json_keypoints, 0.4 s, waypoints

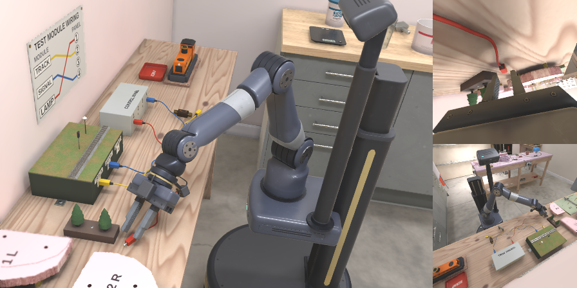R 442 549 31, 33 66 -67, -89 45 1, 27. Base. Camera 225 1281 771, 6 -84 -54, -99 -13 10
{"arm": {"points": [402.8, 469.1, 112.2, 463.1, 538.1, 31.2, 421.2, 559.3, 31.7]}, "base": [0.0, 0.0, 0.000]}

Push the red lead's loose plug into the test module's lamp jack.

{"arm": {"points": [403.3, 468.6, 98.5, 463.7, 537.5, 17.5, 421.7, 558.7, 18.0]}, "base": [0.2, 0.0, 0.000]}
